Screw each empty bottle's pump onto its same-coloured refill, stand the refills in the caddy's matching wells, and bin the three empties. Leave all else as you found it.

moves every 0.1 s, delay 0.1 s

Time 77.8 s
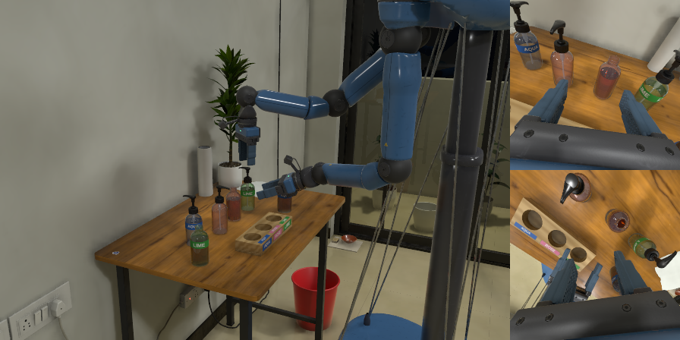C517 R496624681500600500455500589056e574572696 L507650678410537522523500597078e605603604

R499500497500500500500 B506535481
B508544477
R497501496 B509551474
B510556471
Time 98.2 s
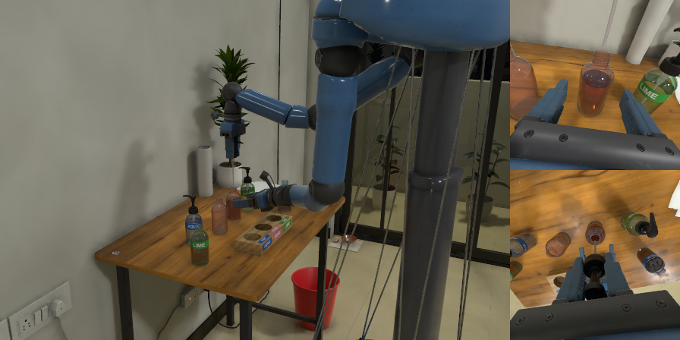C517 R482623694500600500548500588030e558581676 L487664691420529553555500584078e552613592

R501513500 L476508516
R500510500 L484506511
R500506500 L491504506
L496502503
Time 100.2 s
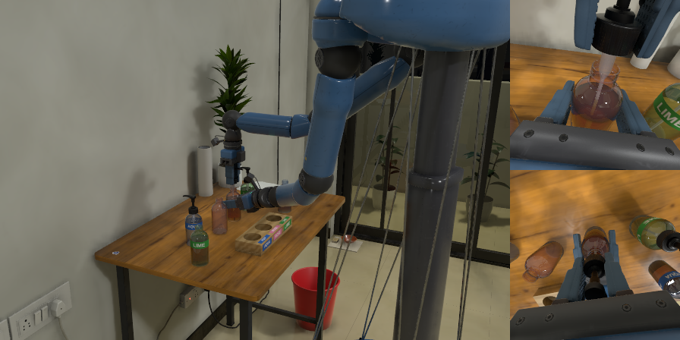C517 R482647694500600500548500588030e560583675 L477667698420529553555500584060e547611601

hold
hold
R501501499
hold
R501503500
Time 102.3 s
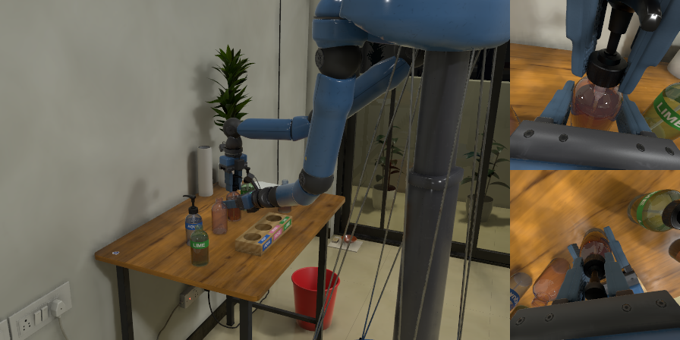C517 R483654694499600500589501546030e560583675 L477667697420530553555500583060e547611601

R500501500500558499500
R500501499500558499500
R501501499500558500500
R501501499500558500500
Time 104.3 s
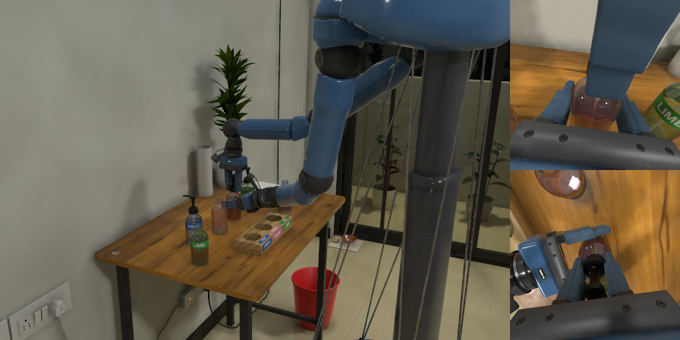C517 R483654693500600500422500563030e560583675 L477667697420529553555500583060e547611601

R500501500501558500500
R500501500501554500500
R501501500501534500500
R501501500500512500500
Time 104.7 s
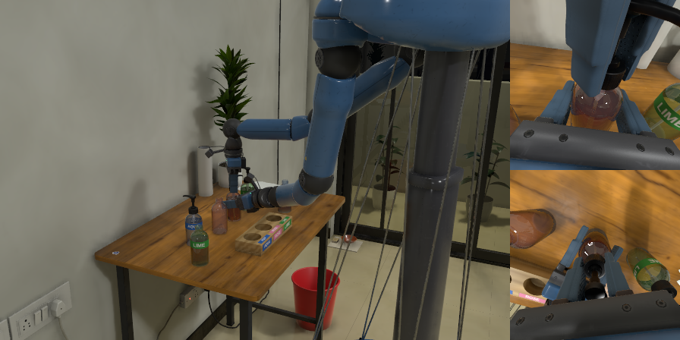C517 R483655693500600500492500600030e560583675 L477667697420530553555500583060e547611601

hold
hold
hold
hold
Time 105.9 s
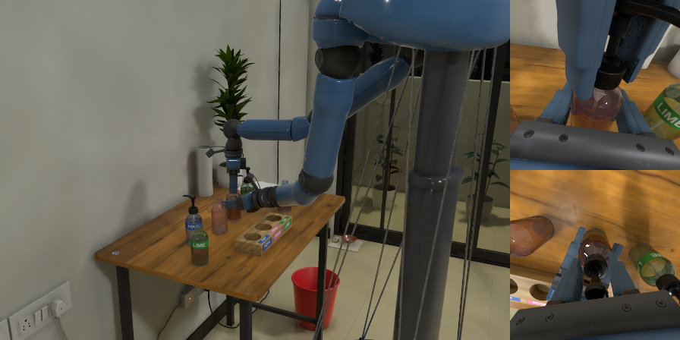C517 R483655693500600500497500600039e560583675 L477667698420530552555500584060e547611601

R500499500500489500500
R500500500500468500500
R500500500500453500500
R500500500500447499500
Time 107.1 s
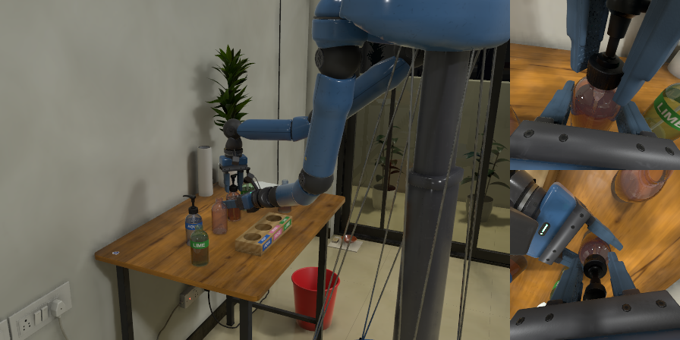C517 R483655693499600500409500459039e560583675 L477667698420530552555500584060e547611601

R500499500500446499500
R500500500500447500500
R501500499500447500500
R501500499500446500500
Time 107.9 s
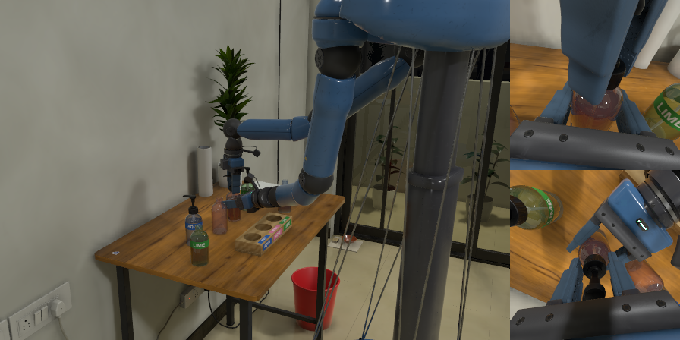C517 R483655693500600500555500417039e560583675 L477667698420530552555500584060e547611601

R500499500500446500500
R500500500500446499500
R500500500500457500500
R500500499500478500500
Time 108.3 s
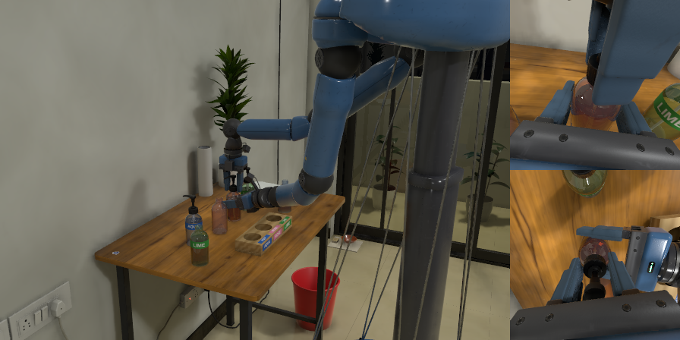C517 R483655693500600500596500472039e560583675 L477667698420530552555500584060e547611601

hold
hold
hold
hold
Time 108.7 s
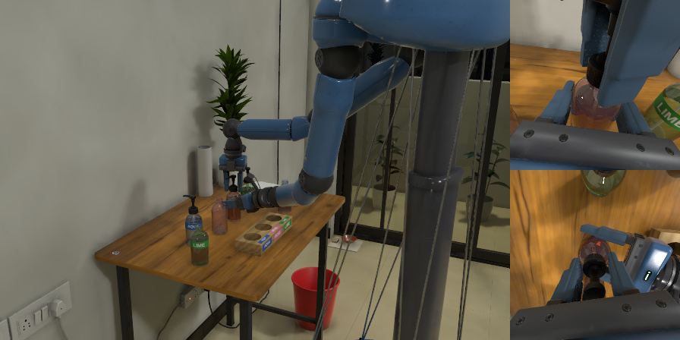C517 R483655693500600500599500483039e560583675 L477667698420529553555500584060e547611601

hold
hold
R500499500500500500461
hold
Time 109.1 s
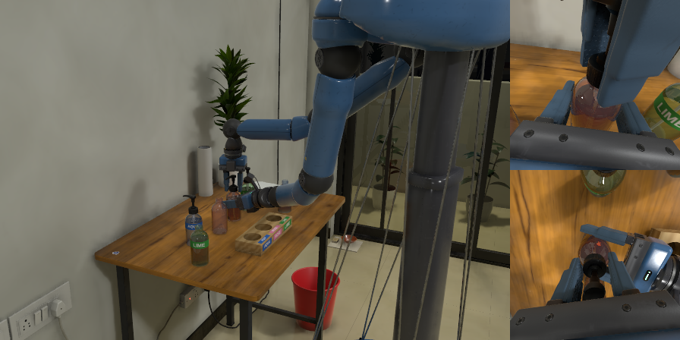C517 R483655693500600500598500483039e560583675 L477667698420530552555500584060e547611601

hold
hold
hold
hold
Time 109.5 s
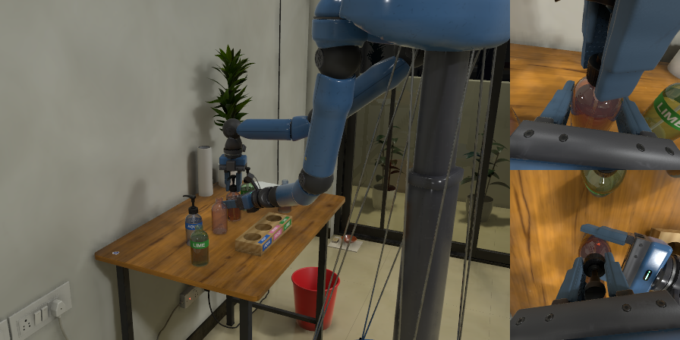C517 R483655693500600500598500483030e560583675 L477667698420530553555500583060e547611601

hold
R501500500500515500500
R501500500500538500500
R501500500500552500500
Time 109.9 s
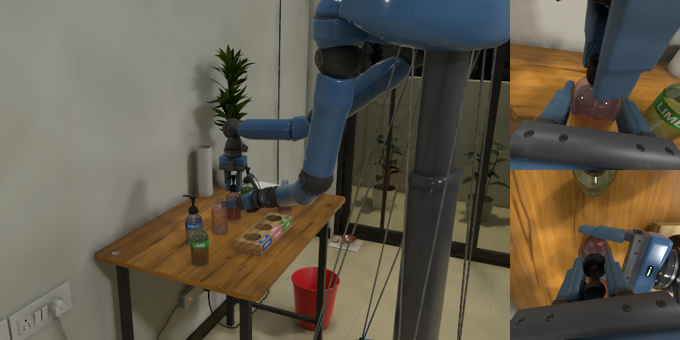C517 R483655693500600500590500457030e560583675 L477667698420529553555500583060e547611601

R500500500500556500500
R501500500500557500500
R501500500500557500500
R501500500500557500500
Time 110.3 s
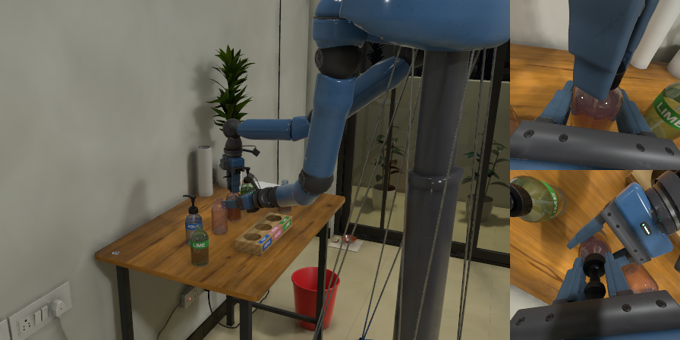C517 R483655693500600500526500403030e560583675 L477667698420529553555500583060e547611601

R501500500500557500500
R501500500500557500500
R501500500500557500500
R501500500500557500500
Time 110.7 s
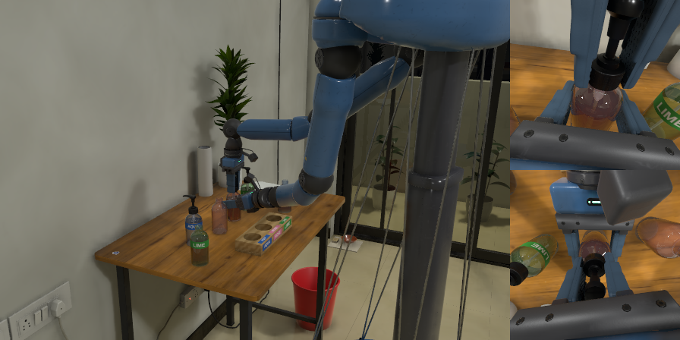C517 R483655694500600500443500418030e560583675 L477667697420529553555500583060e547611601

R501500499500557500500
R501500499500557500500
R500500499500557500500
R500500499500556500500 L500500500
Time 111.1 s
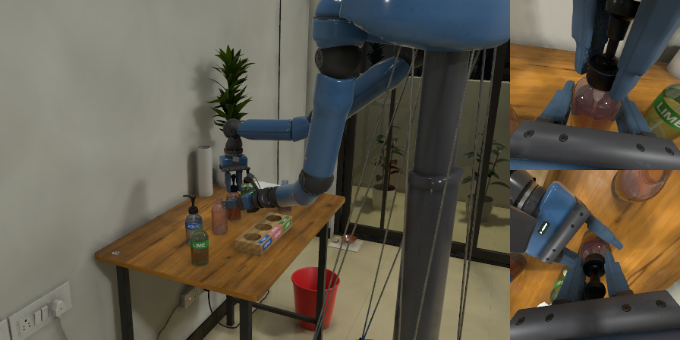C517 R483655694500600500402500479030e560583675 L477667697420529553555500583060e548611601

R500500499500556500500
R500500499500550500500
R500500499499538500500
R500500499500528500500
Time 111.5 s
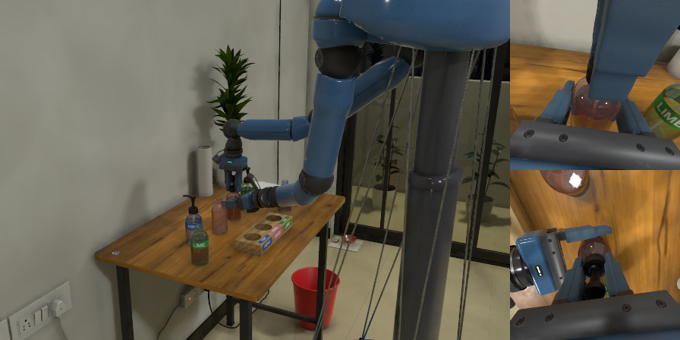C517 R483655694500600501415500553030e560583675 L477667697421530553556500583060e547611601

R500500499500522500500
R500500500500514500500
hold
hold
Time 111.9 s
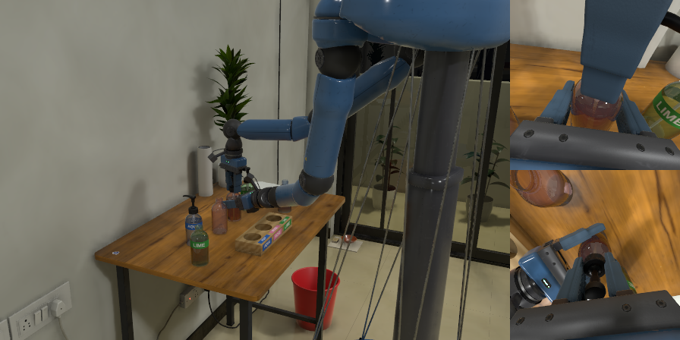C517 R483655693500600501431500572030e560583675 L477667698421530554557500582060e548611600

hold
hold
hold
hold
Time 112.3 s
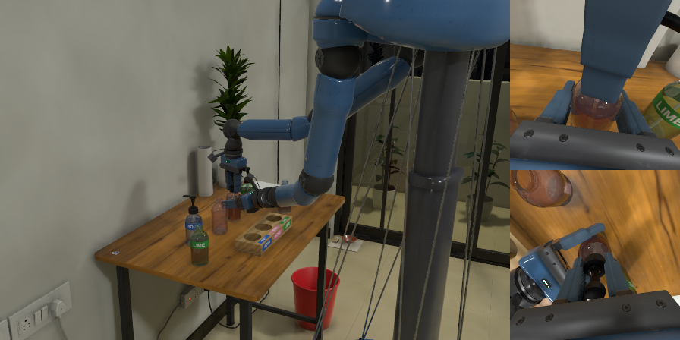C517 R483655694500600501431500572030e560583675 L477667698421530554557500582060e548611600

hold
hold
hold
hold
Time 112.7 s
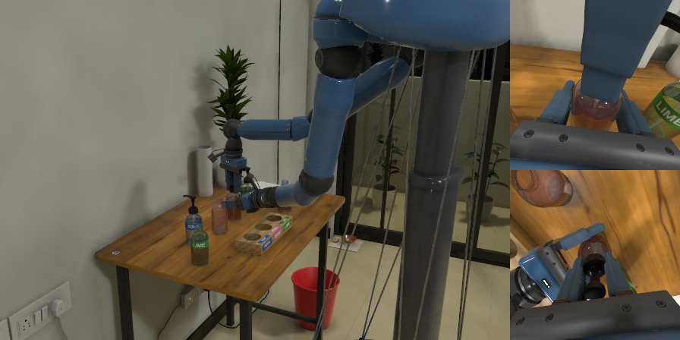C517 R483655694500600501431500572030e560583675 L477667698421530554557500582060e548611600

hold
R500500499500503500526 L500499499500498500518
hold
hold
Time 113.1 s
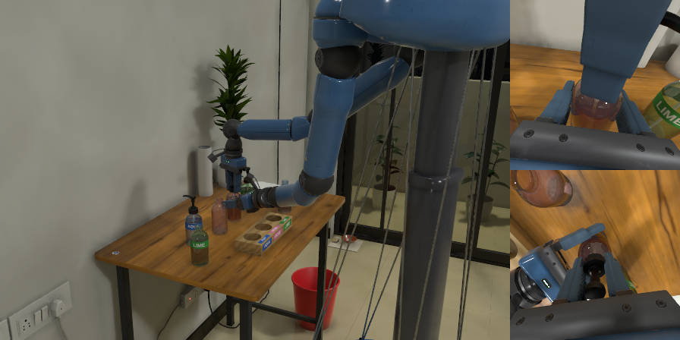C517 R483655693500600501431500573030e560583675 L477667697422530554557500582060e548611600

hold
R500500500 L500500500
hold
hold
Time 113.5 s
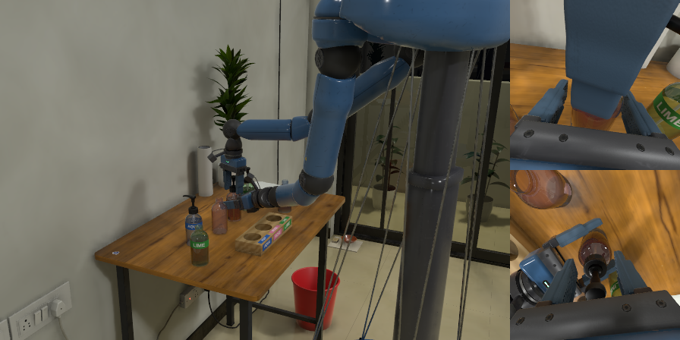C517 R483655693500600501433500574056e560583675 L477667697421530553556500583078e548611600

hold
hold
hold
hold
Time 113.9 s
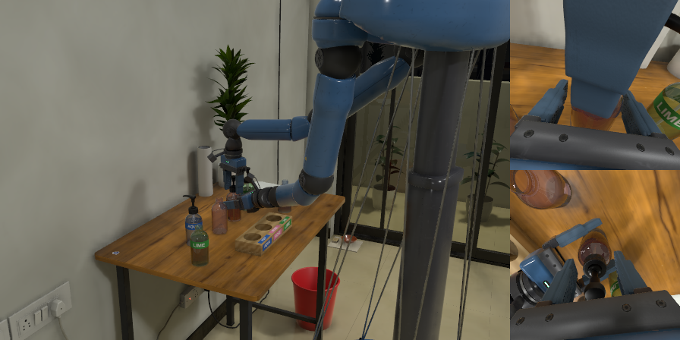C517 R483655693500600501433500574056e560583675 L477667697420530553555500583078e548611601

hold
hold
hold
hold
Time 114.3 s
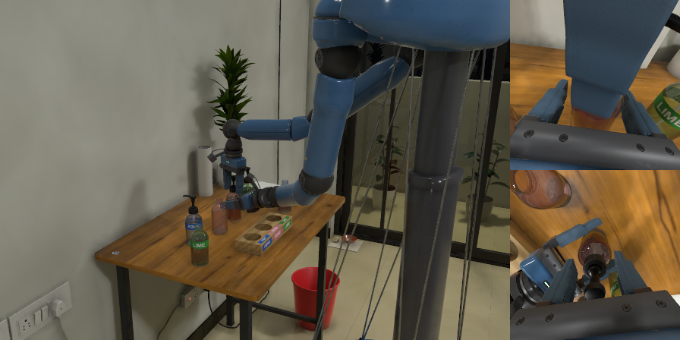C517 R483655693500600501433500574056e560583675 L477667697420530553555500583078e548611601

hold
hold
hold
hold
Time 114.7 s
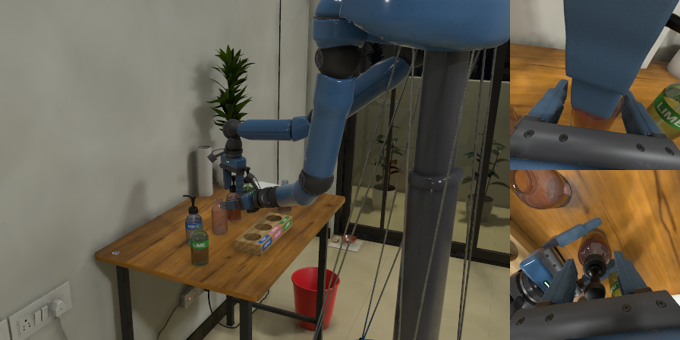C517 R483655693500600501433500574056e560583675 L477667697420530553555500583078e548611601

hold
hold
hold
hold
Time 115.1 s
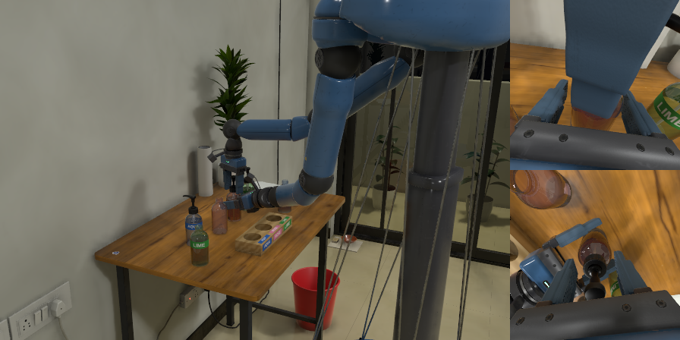C517 R483655693500600501433500574056e560583675 L477667697420530553555500583078e548611601

hold
hold
hold
R500491500 L506497496
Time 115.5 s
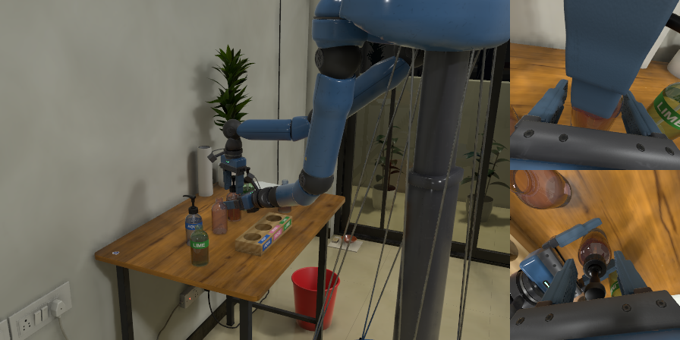C517 R483655693500600501433500574056e560583675 L477667697420530553555500583078e548611601

R500481500 L514494491
R500468499 L524491484
R502459501500502500500 L532488480
R506457509499509499500 L535487484501503500500
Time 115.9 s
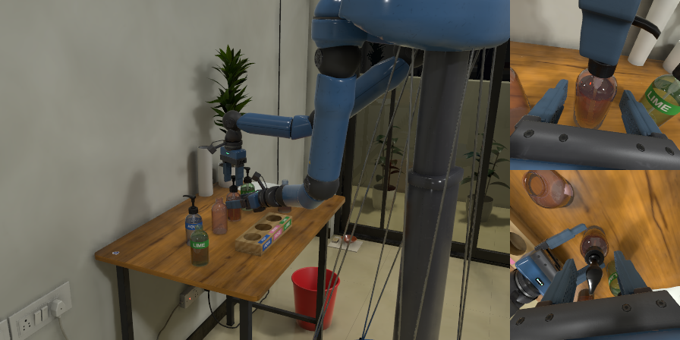C517 R483645693500600501433500574056e561584675 L485665692420530553555500583078e551613594

R510463520499519499500 L535488493502507500500
R514474536500532499500 L535492507503512499500
R518487547501541499500 L533496521502516499500
R519499547501542500500 L522500536500517500500
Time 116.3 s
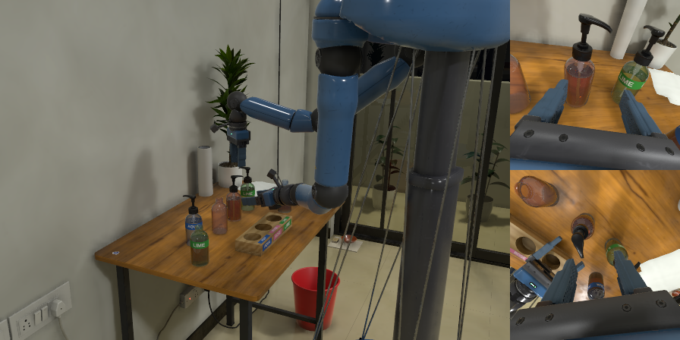C517 R489630708501600500472500596056e563584682 L502660693431529566568497573078e555614581

R518508539501538501500 L509503544499516501500
R513511526500527501500 L499504538498512502500
R508509513500515500500 L493502526498507501500
R504504504500507500500 L494500513
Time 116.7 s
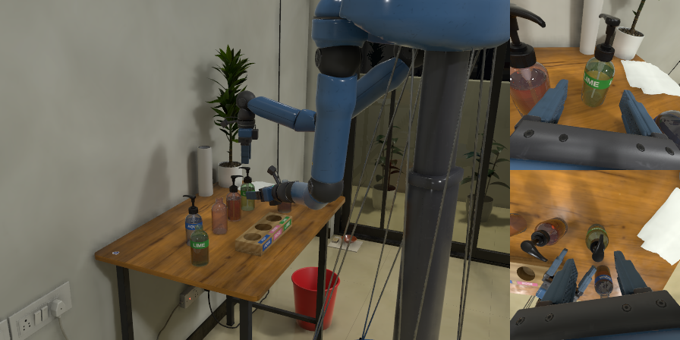C517 R495634720500600500514500599056e567586687 L503661710443529577580500560078e552613592

hold
L500500499
hold
R500501500 L500501501
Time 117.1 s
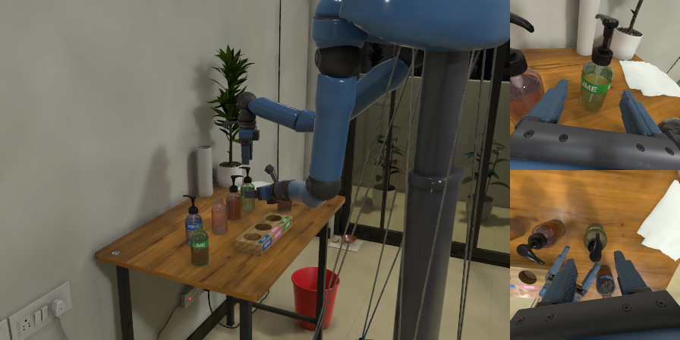C517 R495634720500600500516500599056e567586687 L502661710443530577580500559078e552613593

R501506500 L497502505
R501513500 L493504511
R501525500 L487507519
R501534500 L483510526
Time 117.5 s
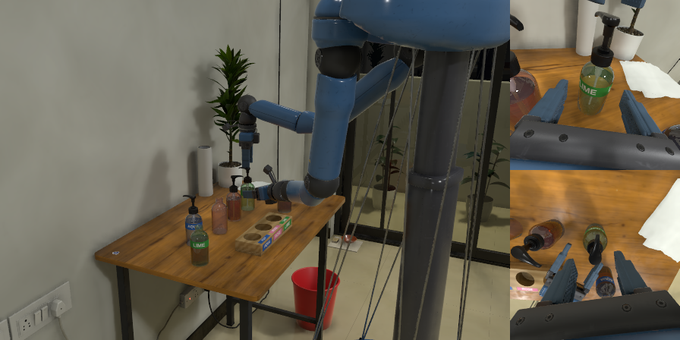C517 R495641720500600500516500599056e568587687 L499663715443530577580500559078e550612600

R501534501 L482510526500500500500
R500529501 L484509522
R500520500 L489506515
R501511499 L494502508500500500500
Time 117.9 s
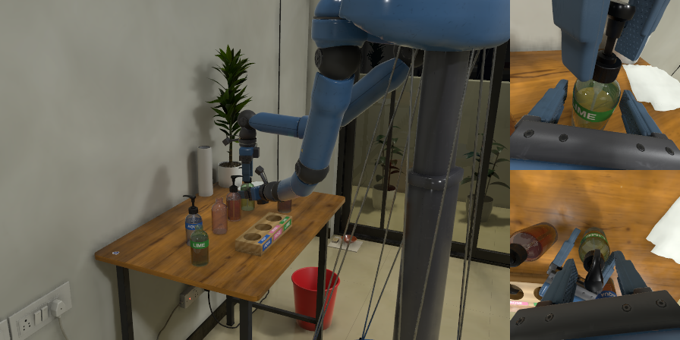C517 R496654720500600500516500599056e568587687 L492667725443529577580500559078e545606615

L498501503
hold
hold
R500500500
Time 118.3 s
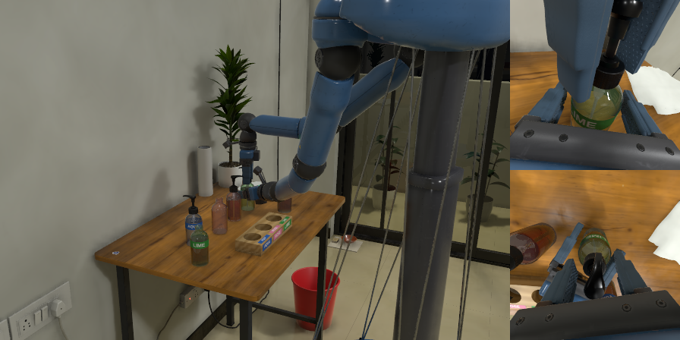C517 R496654720500600500516500599056e568587687 L492668725443529577580500559078e544605617

R500500500500500500460 L500500500500500500460
R500500500500500500460 L500500500500500500460
R500500500500500500460 L500499500500500500460
R500499500500500500460
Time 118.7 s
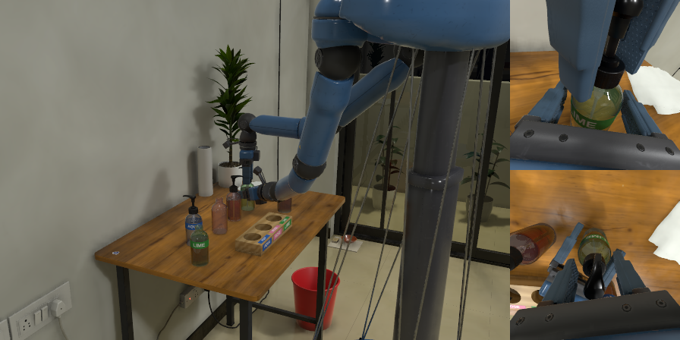C517 R496655720500600500516500599046e568587687 L492668726443529577580500559078e544605617

R500499500500500500461 L501500499500500500460
L501500499500500500460
L500500500500500500490
L500500500500500500490
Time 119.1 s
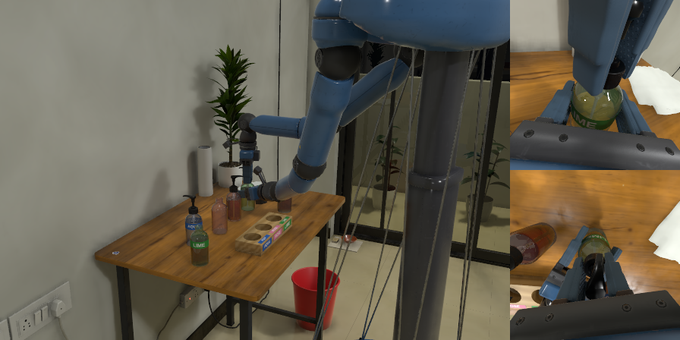C517 R496655720500600500516500599030e568587687 L492668726443529577581500559060e544605617

L500500499500500500490
hold
hold
hold
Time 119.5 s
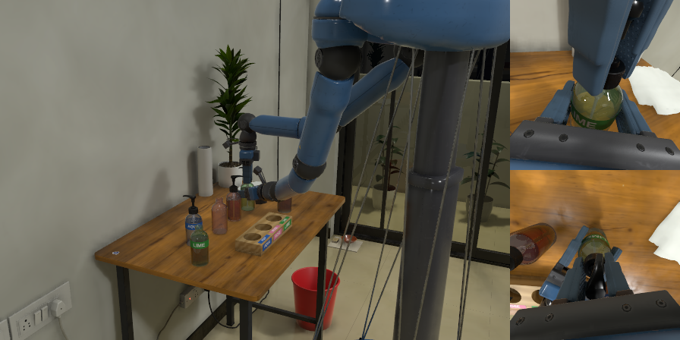C517 R496655720500600500516500599030e568587687 L492668726443529577581500559060e544605617

hold
hold
R500499500501476500500
R500499500501451500500
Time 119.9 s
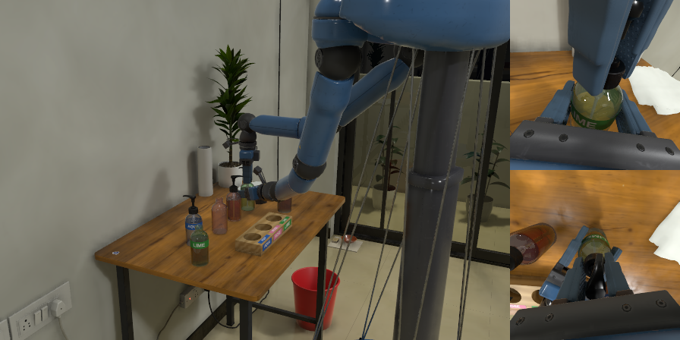C517 R496655720500600500512500599030e568587687 L492668725443529577580500560060e544605617

R500499500500441500500
R500499500500441500500
R500499500500442500500
R500499500500442500500
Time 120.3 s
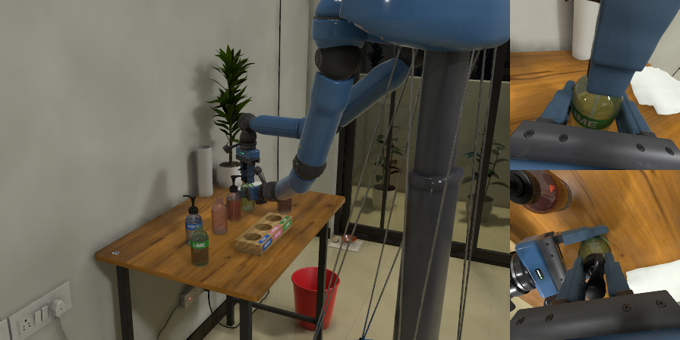C517 R496655720500600500424500565030e568587687 L492668725443529577580500559059e544605617

R501499500500442500500
R501499500500442500500
R500499500501442499500
R500499500501442499500
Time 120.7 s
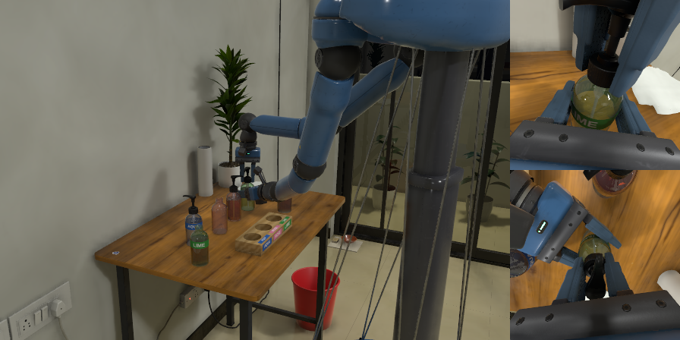C517 R496654720499600500400499494030e568588687 L492668725443529577580500559059e544605617

R500499500501442500500
R501499500501442500500
R501499500501442499500
R501499500501442499500
